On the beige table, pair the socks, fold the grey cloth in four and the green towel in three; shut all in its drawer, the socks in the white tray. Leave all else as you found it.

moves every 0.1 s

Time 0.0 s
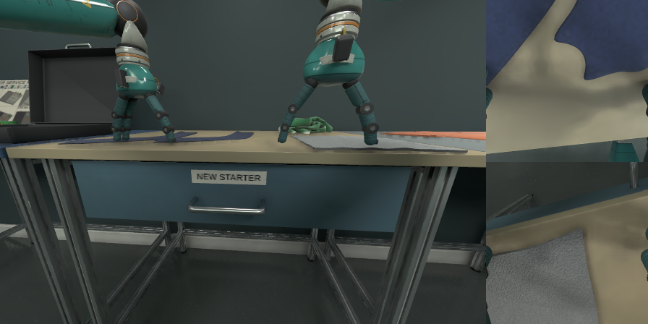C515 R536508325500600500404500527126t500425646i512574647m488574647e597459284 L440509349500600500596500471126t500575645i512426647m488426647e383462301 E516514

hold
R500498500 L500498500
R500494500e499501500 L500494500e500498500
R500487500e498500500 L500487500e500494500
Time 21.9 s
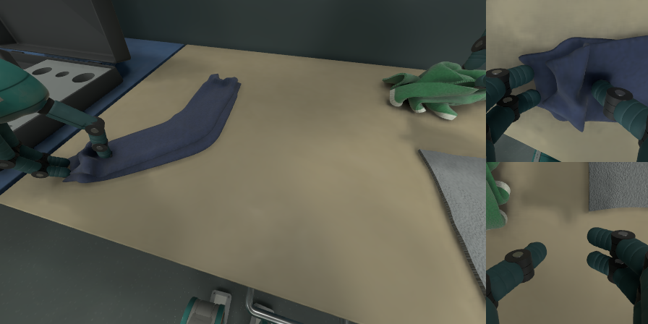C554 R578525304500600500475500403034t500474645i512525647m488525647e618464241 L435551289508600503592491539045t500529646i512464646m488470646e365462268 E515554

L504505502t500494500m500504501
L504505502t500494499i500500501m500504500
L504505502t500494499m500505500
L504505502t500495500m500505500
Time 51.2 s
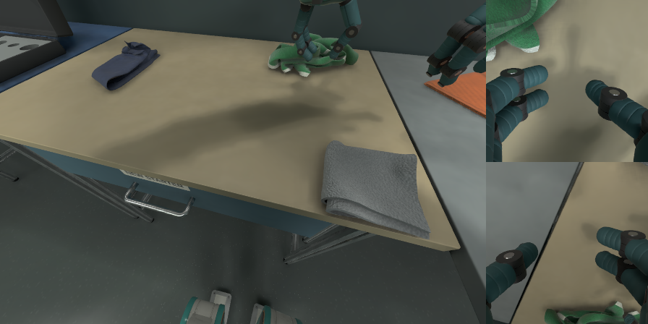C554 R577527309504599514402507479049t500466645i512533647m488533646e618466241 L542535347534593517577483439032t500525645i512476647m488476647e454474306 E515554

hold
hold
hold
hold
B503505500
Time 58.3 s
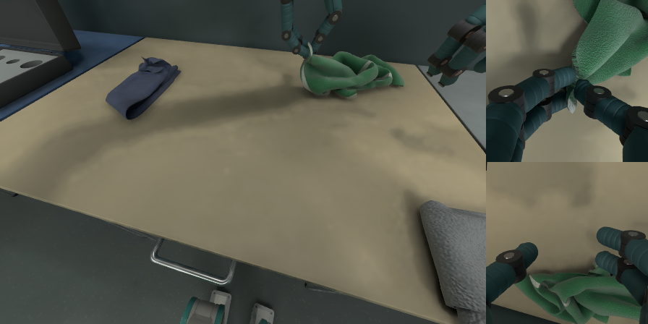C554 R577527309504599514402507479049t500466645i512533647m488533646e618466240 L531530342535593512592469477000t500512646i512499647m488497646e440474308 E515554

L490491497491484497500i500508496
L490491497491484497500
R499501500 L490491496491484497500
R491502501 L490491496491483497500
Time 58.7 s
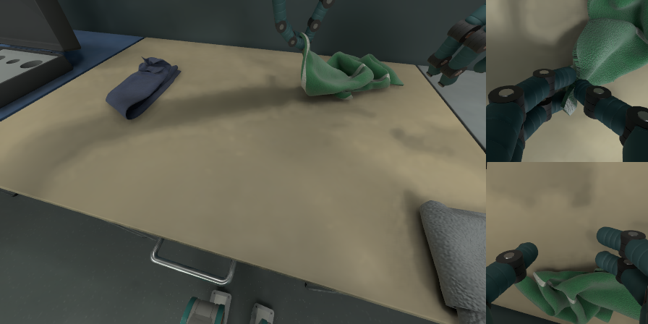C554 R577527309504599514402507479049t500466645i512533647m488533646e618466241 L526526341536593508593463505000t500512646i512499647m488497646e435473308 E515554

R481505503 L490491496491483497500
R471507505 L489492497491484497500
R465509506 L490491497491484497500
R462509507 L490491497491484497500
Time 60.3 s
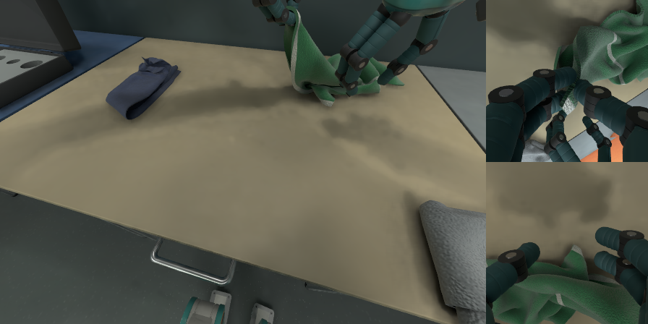C554 R550536317503599511402505479046t500468645i512531647m488531646e601475258 L517518337542590503572464560000t500512646i512500646m488497646e423473307 E515554

R493521530494501502500t500499500i500499500m500500501
R493521529494502502500t500499500m500501500
R494519525495501501500t500499500i500501500m500501500
R496518516497501501500
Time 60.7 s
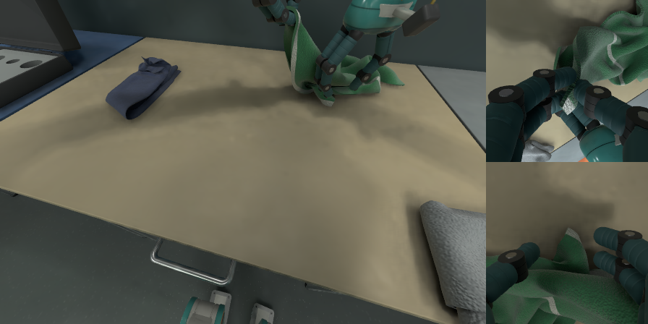C554 R547545328500600501402501481046t500468645i512530647m488531647e588478266 L517518337542591503572464560000t500512646i512500646m488497646e423473307 E515554

R498517508
R500517503
R500515501
R500509500
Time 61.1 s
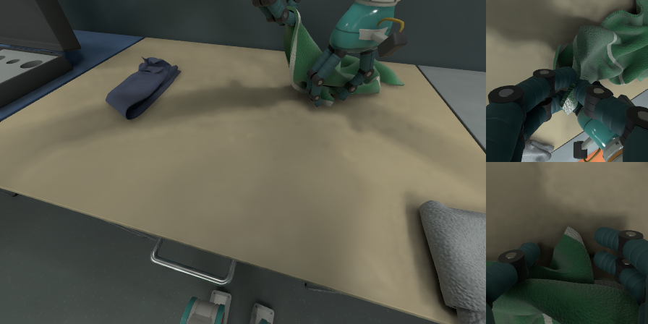C554 R546552330500600500402500482046t500468645i512531647m488531647e584482267 L517518337542590503572464560000t500512646i512500646m488497646e423473307 E515554

hold
Rt500504500i500496500m500496500
Rt500505500i500495500m500495500
Rt500505500i500495500m500495500
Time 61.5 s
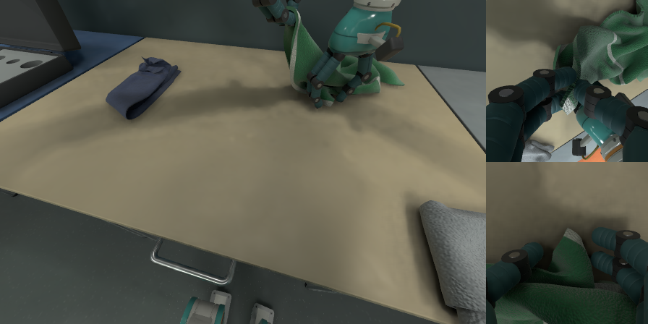C554 R546553330500600500402500482039t500472645i512528647m488527647e585482267 L517518337543590503572464560000t500512646i512500646m488497646e423473307 E515554

Rt500505500i500495500m500495500
R500501500t500505500i500495500m500495500
Rt500505500i500495500m500495500
Rt500505500i500495500m500495500
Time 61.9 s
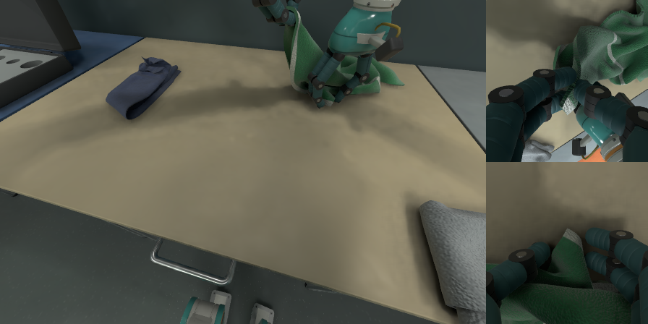C554 R546553330500600500402500482028t500477645i512523646m488522647e585482267 L517518337543590503572464560000t500512646i512500646m488497646e423473307 E515554

Rt500505500i500495500m500495500
Rt500505500i500495500m500495500
Rt500505500i500495500m500495500
Rt500505500i500495500m500495500
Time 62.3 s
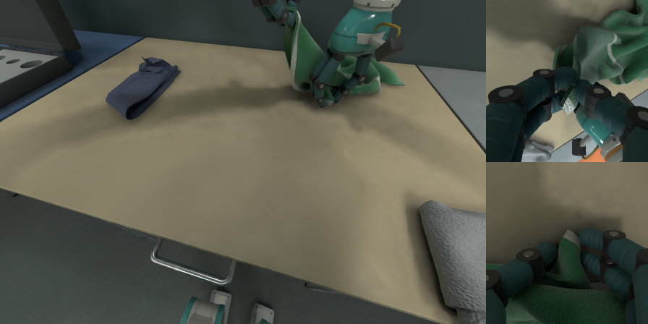C554 R546553330500600500402500482016t500483645i512517646m488516647e585482267 L517518337543590503572464560000t500512646i512500646m488497646e423473307 E515554

Rt500505500i500495500m500495500
Rt500505500i500495500m500495500
Rt500505500i500495500m500495500
Rt500505500i500495500m500495500
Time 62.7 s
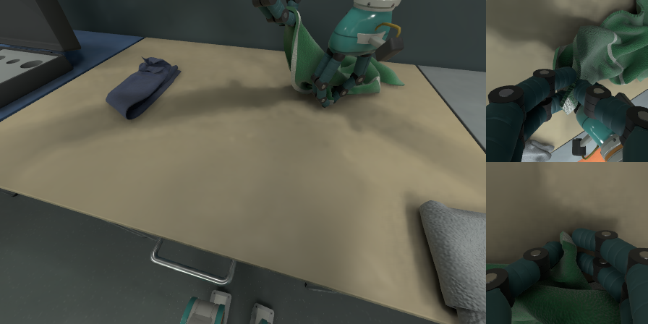C554 R547553330500600500402500482005t500489645i512512646m488511647e585482267 L517518337543590503572464560000t500512646i512500646m488497646e423473307 E515554

Rt500505500i500495500m500495500
Rt500505500i500495500m500495500
R500501500t500505500i500495500m500494500
Rt500506499i500495500m500493499
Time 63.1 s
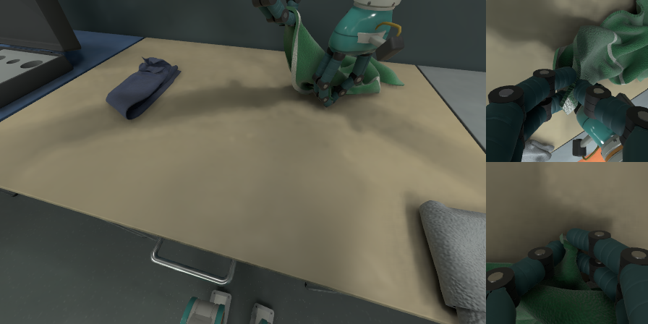C554 R547552331500600500402500482000t500491647i512508647m488509648e585482267 L517518337543590503572464560000t500512646i512500646m488497646e423473307 E515554

Rt500502499i500494500m500492499
Ri500493499m500496498
Rt500509496i500494497m500492496
Rt500518492i500489494m500487494
Rt500525487i500484491m500481491
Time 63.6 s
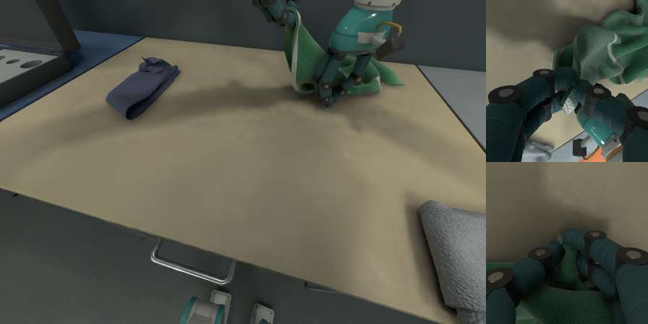C554 R547552331500600500402500482000t500493646i512504647m488507647e585482267 L517518337543590503572464560000t500512646i512500646m488497646e423473307 E515554

Rt500526486i500482490m500480490
hold
Ri500483491
hold
R500500499
R504492496
R508482492
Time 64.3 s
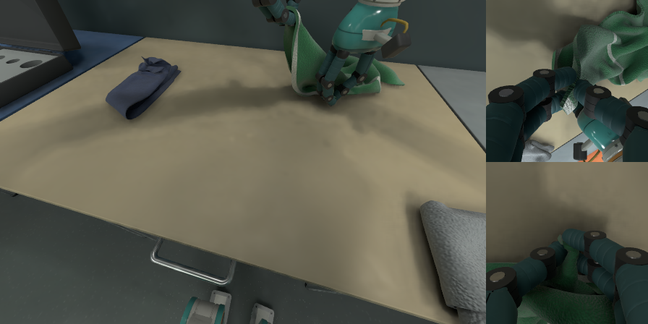C554 R548550329500600500402500482000t500493646i512504647m488507647e586482266 L517518337543590503572464560000t500512646i512500646m488497646e423473307 E515554

R511474490e519484494
R512473488
R511474489
R509479491
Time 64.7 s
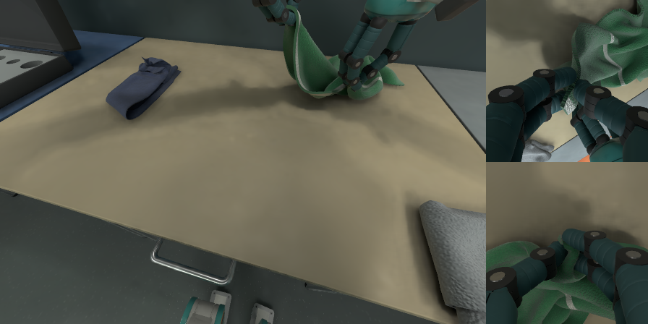C554 R553539325500600501402500482000t500493646i512504647m488507647e594476263 L517518337543590503572464560000t500512646i512500646m488497646e423473307 E515554

R505487495
hold
L500500500
hold
R500500500
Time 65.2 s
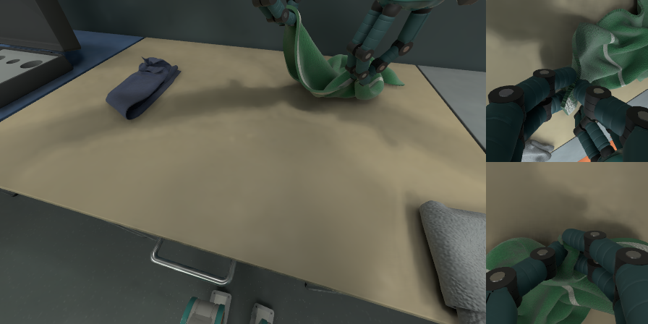C554 R553536324500600500402500482000t500493646i512504647m488507647e596474262 L517518337543590503572464560000t500512646i512500646m488497646e423473307 E515554

hold
R500499500
R499490501503499500500 L496494502502497500500
R499478502508498500500 L490487503504493501500
R498466503512498501500 L485480504506490501500
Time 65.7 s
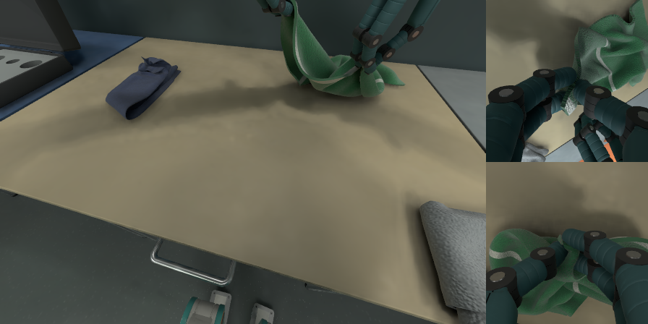C554 R553530325500600509402501480000t500493646i512504647m488507647e598472261 L514514338541591509568462563000t500512646i512500646m488497646e421471307 E515554

R497460504515497501500 L482478505507488501500
R498457504516497501500 L481476506507487501500
R498457504516497501500 L481476506507487501500
R498457505515497501500 L481474506507488501500
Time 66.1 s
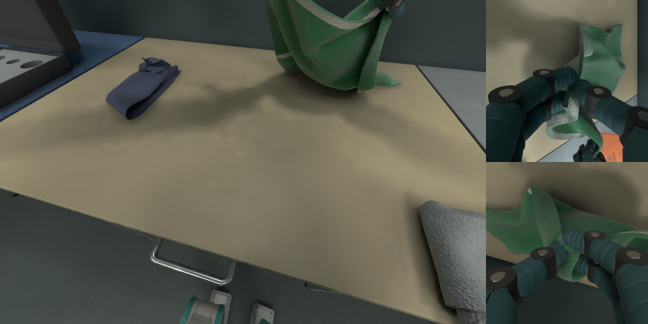C554 R552511327497595532403505476000t500494646i512504647m488507647e605465256 L506504341537589527556456570000t500512646i512500647m488497646e413465306 E515554

R498457505515497501500 L482473506507488501500
R499456505514498500500 L484471506507489501500
R501455504513499500500e508480493 L487467506508491500500
R502454504512500499500e506478493 L490462506509493499500
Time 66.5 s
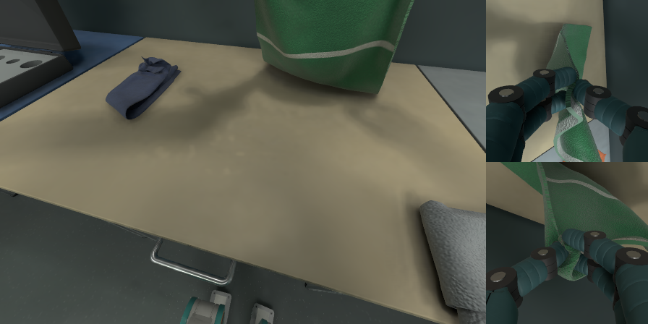C554 R552491330496586551404510475000t500494646i512504647m488508648e609457253 L499490344532585542545447572000t500512646i512500647m488497646e409457305 E515554

R503453503511500498500 L493458506509495499500
R504451503511501498500 L495454506509497498500
R505454504510502498500 L496454506509497498500
R506452504509502498500 L497452506509498498500
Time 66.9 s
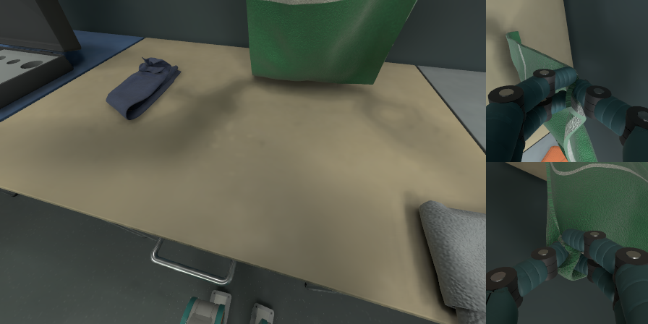C554 R554470332500577564404517479000t500494646i512504647m488508648e610449251 L497470347532577555539436566000t500512646i512500647m488498646e408449304 E515554

R506452504509502497500 L497453506509498498500
R504458503508502498500 L497459505508498498500
R503467502507502498500 L498466504507498498500
R503481501 L499480503
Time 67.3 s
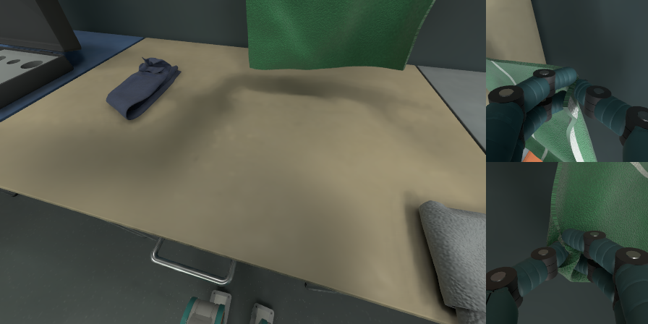C554 R556453333504570572404522484000t500494646i512504647m488508648e609441251 L496453350533569564535428560000t500512646i512500646m488498646e408442303 E515554

hold
R501499501501500500500
L500500500501500500500
hold
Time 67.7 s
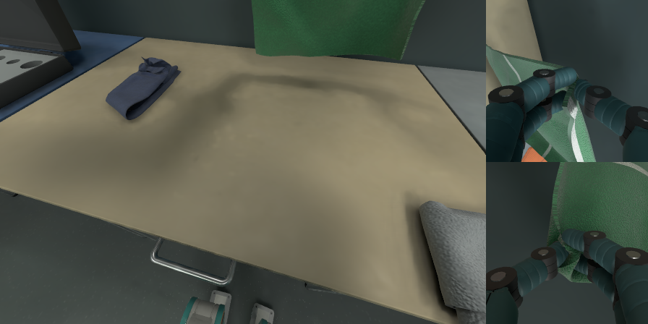C554 R556452334504569572404523484000t500494646i512504647m488508648e609441250 L496452350533569565535428559000t500512646i512500646m488498646e409441303 E515554

L500500500
hold
R500501500
hold
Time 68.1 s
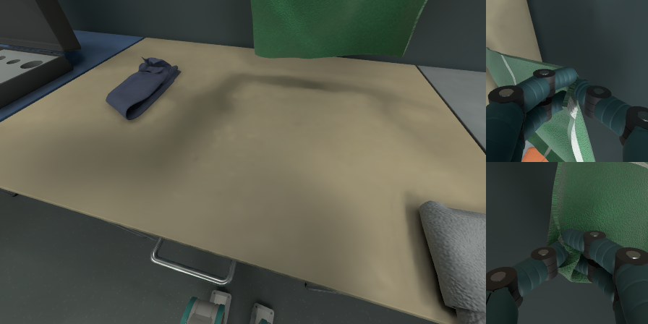C554 R556452333504569572404523484000t500494646i512504647m488508648e609441250 L496452350532569565535428559000t500512646i512500646m488498646e409441303 E515554

hold
hold
hold
hold
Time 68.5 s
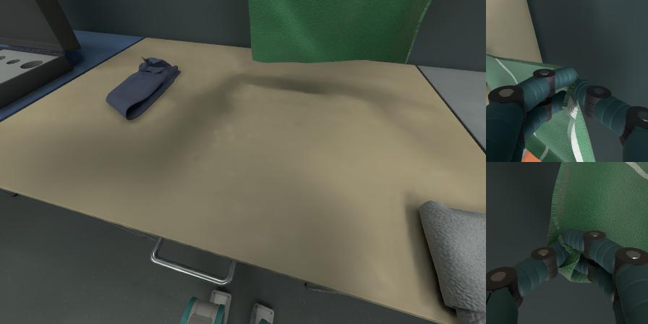C554 R556452333504569572404523484000t500494646i512504647m488508648e609441250 L496452350532569565535428559000t500512646i512500646m488498646e409441303 E515554

hold
hold
hold
hold
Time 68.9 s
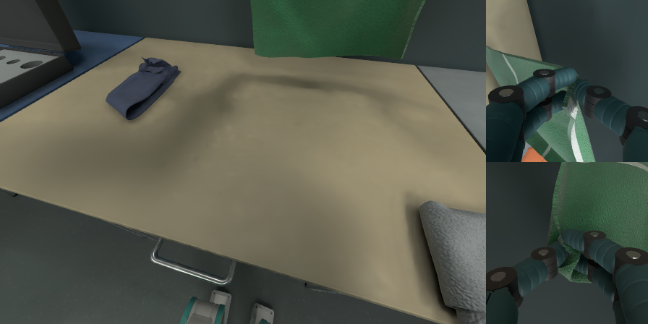C554 R556452333504569572404523484000t500494646i512504647m488508648e609441250 L496452350532569565535428559000t500512646i512500646m488498646e409441303 E515554

hold
hold
hold
hold
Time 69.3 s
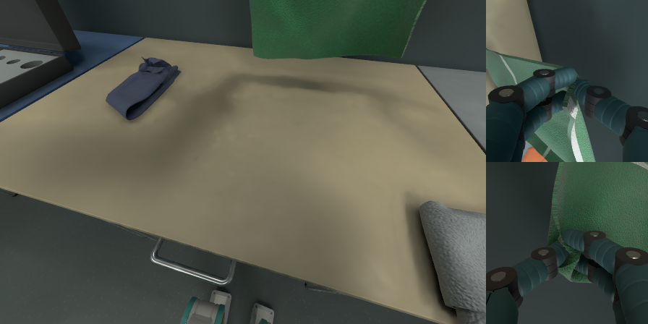C554 R556452333504569572404523484000t500494646i512504647m488508648e609441250 L496452350532569565535428559000t500512646i512500646m488498646e409441303 E515554

hold
hold
hold
hold
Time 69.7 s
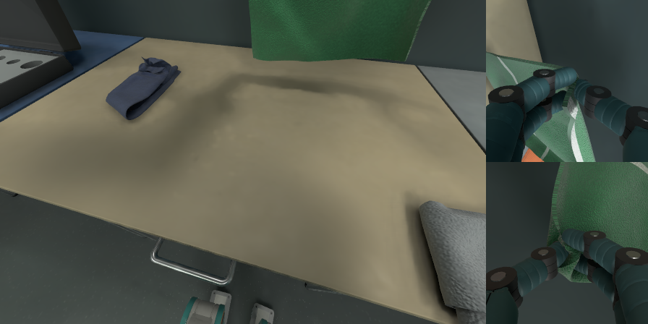C554 R556452333504569572404523484000t500494646i512504647m488508648e609441250 L496452350532569565535428559000t500512646i512500646m488498646e409441303 E515554

hold
hold
hold
hold
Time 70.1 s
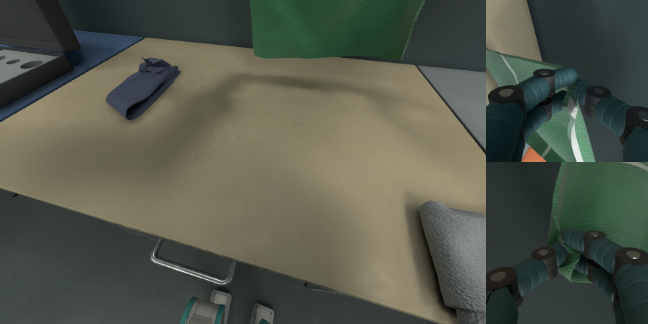C554 R556452333504569572404523484000t500494646i512504647m488508648e609441250 L496452350532569565535428559000t500512646i512500646m488498646e409441303 E515554

hold
hold
hold
R499510497498500501500 L499506497497501500500
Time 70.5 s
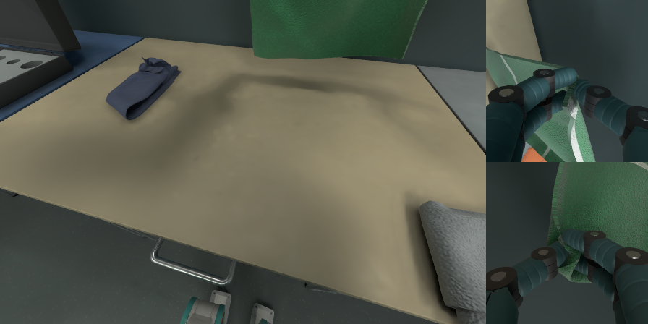C554 R556453333504569572404522484000t500494646i512504647m488508648e609441250 L496453350533569564536428560000t500512646i512500646m488498646e409441303 E515554

R499520495495499501500 L499513494495501501500
R499527493494499501500 L498517493495501502500
R497529491494499502500 L498519491494501502500
R496531487493499502500 L496522487493501502500
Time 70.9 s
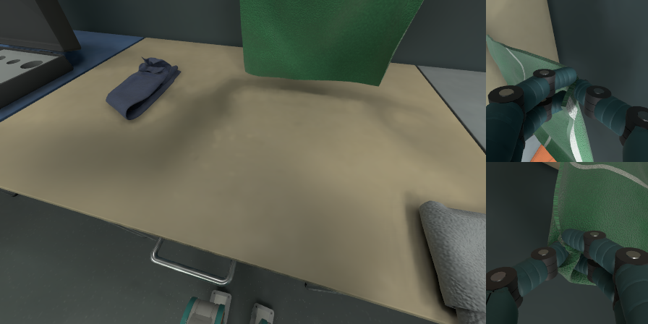C554 R555465330501575566404518481000t500494646i512504647m488508648e611445250 L495460346532575557538434565000t500512646i512500647m488498646e407444303 E515554

R496530483493498502500 L495523483493502502500
R494530477493498502500 L494526477493502502500
R492531471492498502500 L493528472492502501500
R492531468492499502500e508507491 L491530469492502502500
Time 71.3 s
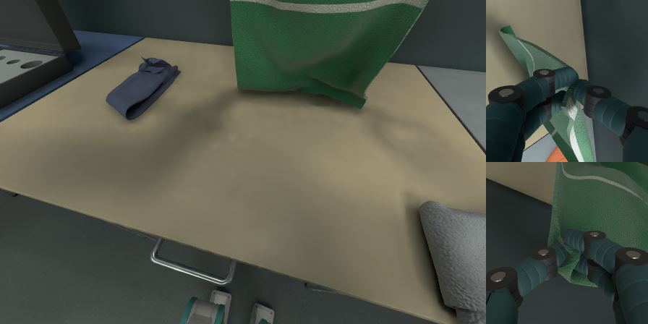C554 R552478319497582557404513476000t500494646i512504647m488508648e614450247 L492472335531582548542443571000t500512645i512500647m488498646e403447302 E515554

R492530468492499502500 L491530468492501502500
R492530468492498502500 L492530468492501502500t500488495i500509496
R492530469492498502500 L492530468492502502500t500489495i500508496
R492530469492498502500 L492530469492502502500
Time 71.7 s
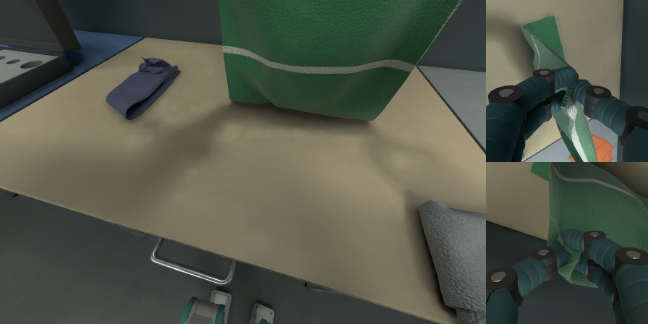C554 R548492304493588548404508473000t500494646i512504646m488508647e617454243 L488486321530588538545452575000t500512645i512499647m488497646e398452300 E515554

R492530468492498502500 L491530469492502502500
R492530468492499502500 L491530468492502503500
R492530469491499502500 L492529468491501503500e494508497
R492529470491498502500 L492529469491501503500e496508498
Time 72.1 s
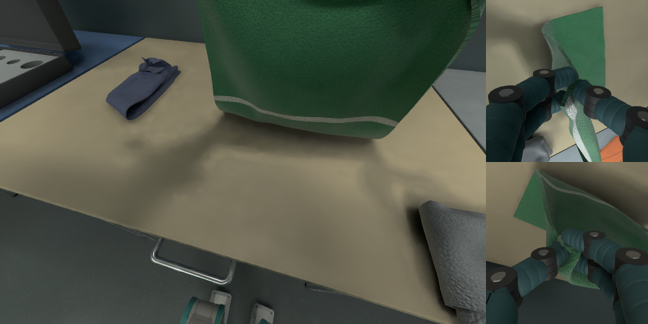C554 R544505290490593536405501470000t500494646i512504646m488508647e619460241 L484499307527593526548464580000t500512645i512499647m488497646e395457298 E515554

R493528471491498502500 L492528471491502504500
R493526472490499501500 L493526473490502504500
R493525473490499501500 L493525473490501504500
R493526473489499501500 L493525473489501504500
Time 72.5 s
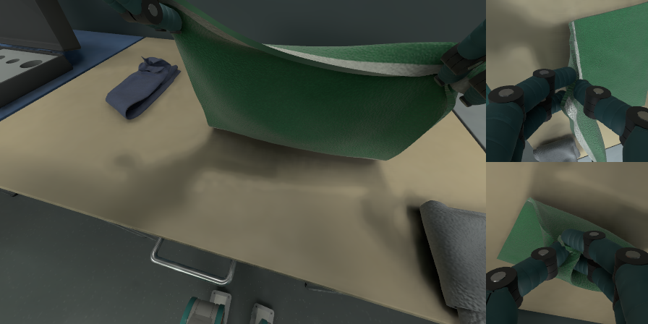C554 R541516278487597523405495468000t500494646i512503646m488507647e619466240 L481510294522597512552478583000t500512645i512499647m488497646e394461298 E515554

R493526473489499501500 L493525472489502504500
R493525473489498501500 L494525473489501505500
R493525473489498501500 L493526473489501505500
R493525474489499502500 L493525473489502505500
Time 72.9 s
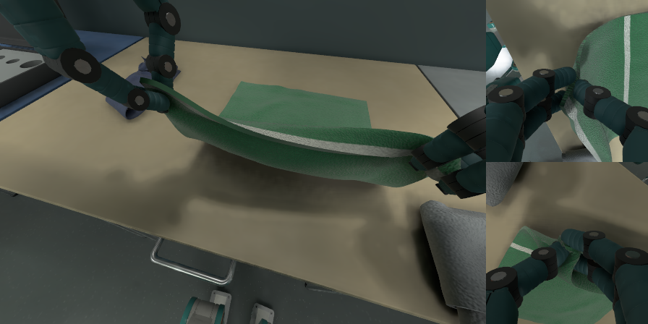C554 R538527265485599506406488468000t500494646i512503646m488507647e618473240 L478522282515599495555496584000t500512645i512499647m488497646e395468298 E515554

R493525474489499501500 L493525474489502504500
R493523477490499501500 L494523477491501504500
R494519481492499501500 L495519480492501504500
R497510489 L497510488
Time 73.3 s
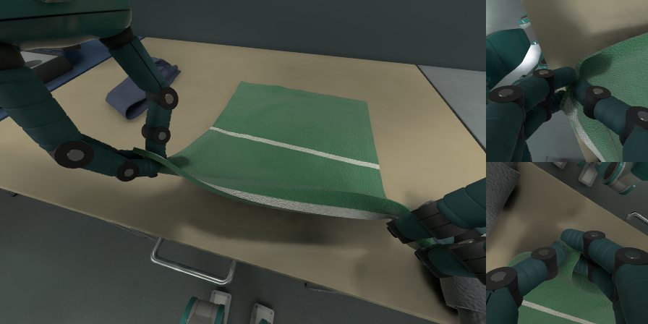C554 R535537256483598493407482468000t500494646i512503646m488507647e617480239 L475530272509598482556510582000t500512645i512499647m488497647e396476297 E515554

R499503496 L499503496
R500500499499500500500
hold
hold
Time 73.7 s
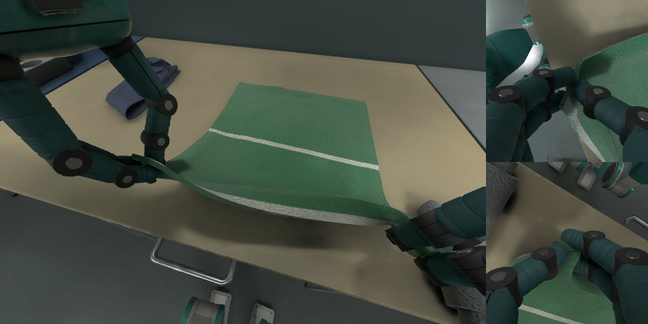C554 R535537255483598492407481469000t500494646i512503646m488507647e617481239 L475531271509598482556510582000t500512645i512499647m488497647e396476297 E515554

R502496506501500499500 L503500510501500500500
R504492512502501498500 L507499521503501500500e505494504
R505489517502501498500 L510499528504502500500e508493506
R506489520503501497500 L511500533505502501500
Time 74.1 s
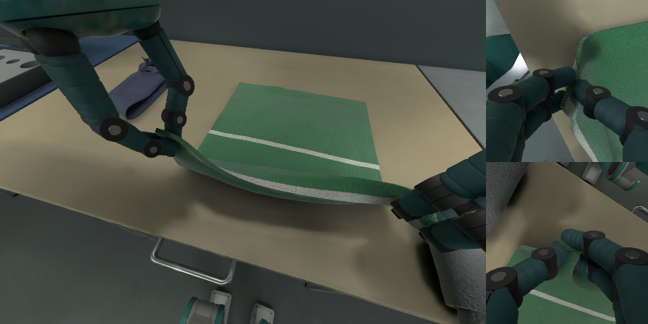C554 R537533261486599495406485469000t500494646i512503646m488507647e616478240 L478531281508599486558507581000t500512645i512499647m488497647e398475299 E515554

R507495520503502497500 L511504534505502501500
R506501520503502497500 L510508532505502500500
R506509518503501497500 L510513530505502500500
R506515517502501497500 L509516528505502500500
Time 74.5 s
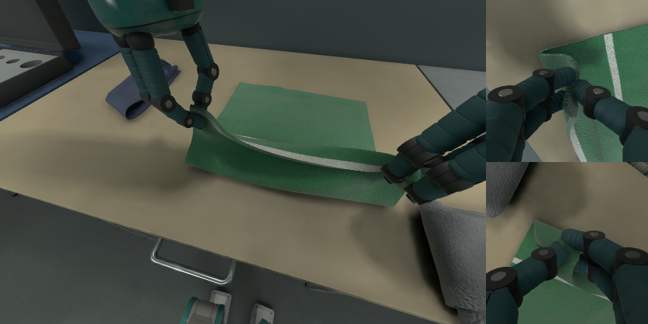C554 R540535269490600499405490470000t500494646i512503646m488507647e615477243 L483535295507599493560502580000t500512645i512499647m488497646e403476301 E515554

R505518516502501497500 L509518527505501500500
R505518515502501498500 L508519525505501500500
R504517512502501499500 L506518520t500488495i500509495m500508496
R503515509 L505515514
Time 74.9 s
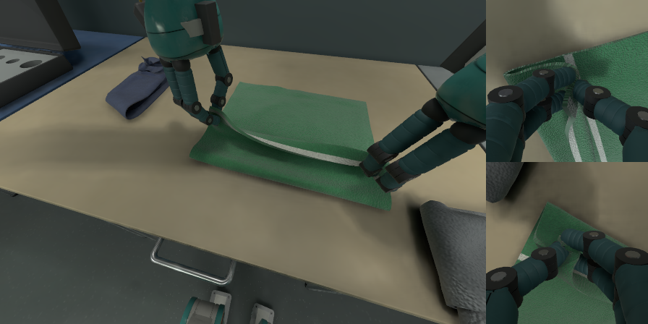C554 R542543275493600502404493472000t500494646i512503646m488507647e614481243 L486543305507600497561498579000t500511645i512499647m488497646e407479302 E515554

R502514506 L503514510501500500500t500489496i500508496m500507497
R501513505t500522487i500485492 L502514509t500490496m500506497
R501508504t500513492i500493495m500488494 L502509506t500495497i500501498m500500498
Rt500495498i500509499m500504498 L501502503t500506499i500488500m500488500
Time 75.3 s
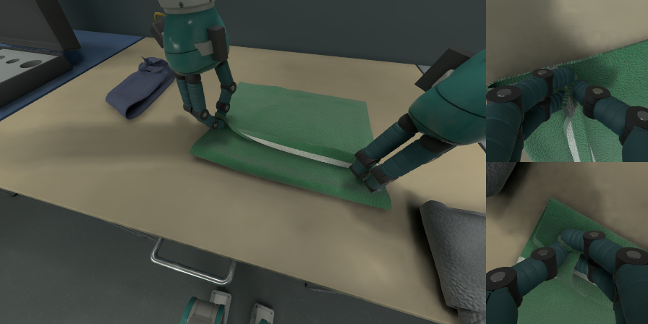C554 R542547277493600502404494472000t500494645i512504646m488508647e613483243 L487547308507600498561498579000t500511645i512497646m488496646e409482301 E515554

Rt500482500i500517500m500515499 L501499503t500513500i500481500m500483500
R500500500t500480501i500521502m500517500 L501499503t500515501i500481500m500481501
R500500501i500516501m500514500 L501500502t500509501i500486500
Rt500494500i500507500m500506500 L501500502i500493500m500494500
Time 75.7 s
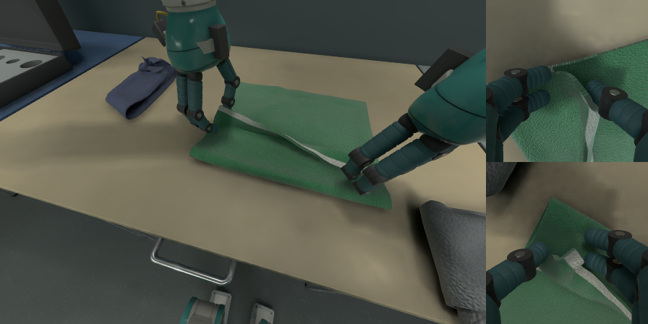C554 R542547277493600502404494472032t500475646i512524646m488524646e613483243 L488547309507600498561497579031t500525645i512478646m488477647e409482302 E515554

Rt500499500m500501500 L501500503
R500500501
Rt500501500 L500500501
hold
hold
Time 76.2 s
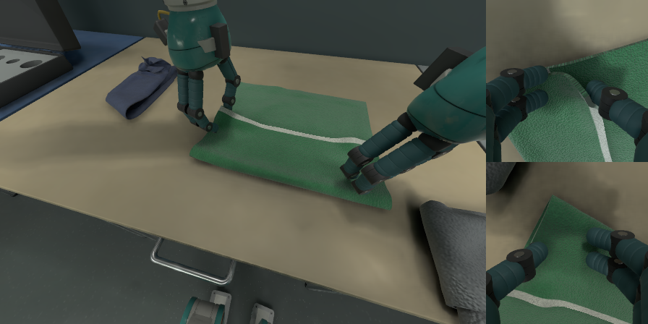C554 R542547278493600502404494472032t500475646i512524646m488524646e613483243 L488547310507600498561497579032t500525646i512476646m488476646e409482302 E515554

hold
hold
R501490501 L501491503
R501481503500499500500t500497500i500503500m500503500 L502482506t500503500i500497500m500497500
R503477510500496500500 L504478511500499500500
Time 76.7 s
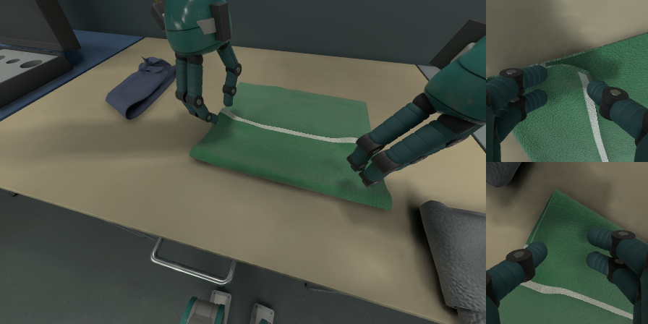C554 R543542279493600502405494470035t500474646i512526646m488525646e613481243 L488542312507600498561497579035t500527646i512475647m488475646e410480303 E515554

R506479517499491499500 L507479516500497501500
R511481531499484499500 L512480526499494502500
R514486541499478500500 L517484536499490502500
R516492547499474500500 L519492542499488503500
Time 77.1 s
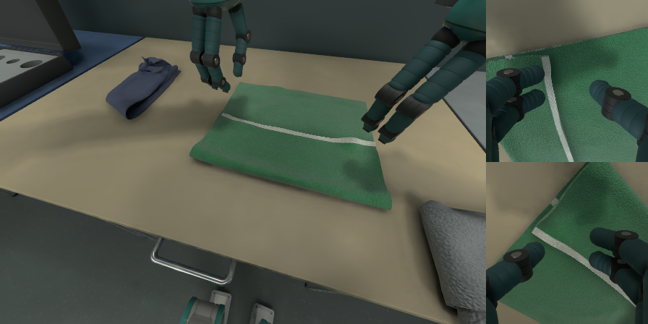C554 R548535293493600498416494447038t500472646i512527646m488527646e612474248 L494535325504600498552500586038t500528646i512473647m488473646e417475306 E515554

R516497548500473499500 L520497544499488503500
R516499548500473499500 L519500543500488503500
R516499548499473499500e480492521 L518501540500489503500
R516499548500474499500e477492522 L515501532500491502500
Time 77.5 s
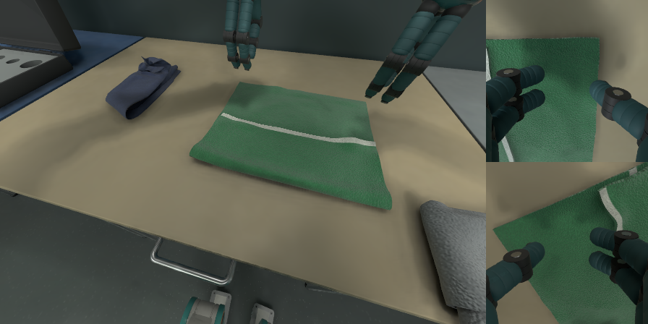C554 R555534314495600494444493418038t500472646i512527646m488527646e604472256 L502534342500600496536504593038t500528646i512473647m488473646e434474308 E515554

R515499545500475500500e475495521 L511501523500493501500
R512500535500480499500e478497517 L505501512
R509500525501486499500e482497513
R504500513501492499500
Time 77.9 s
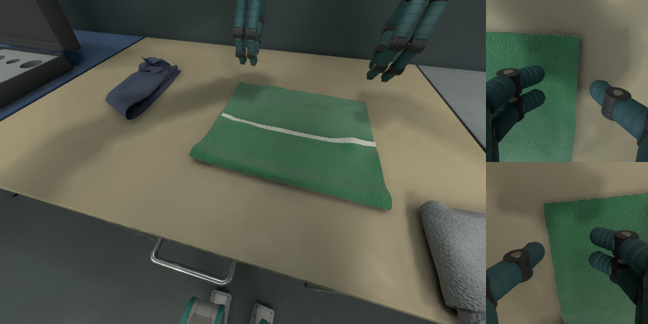C554 R560535328497600493467492406038t500472646i512527646m488527646e595470264 L504535347500600496532504595038t500528646i512473647m488473646e442473308 E515554

R501500504 L500499500501500500500
hold
hold
R500508501 L499508500499499501500
